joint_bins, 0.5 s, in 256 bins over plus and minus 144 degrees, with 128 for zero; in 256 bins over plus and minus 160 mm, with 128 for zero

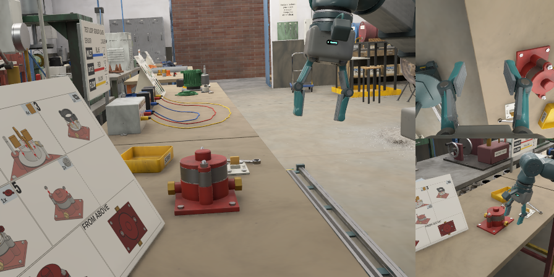R joints -44 106 121 147 -3 -94 139, 600 506 186, 18 10 -98, 98 -12 17, 56. Torso joints 522. Base. Camera 829 1253 302, -5 -98 -20, -100 7 -5

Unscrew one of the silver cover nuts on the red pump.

136 127 139 139 129 133 131 149 128 128 128 128
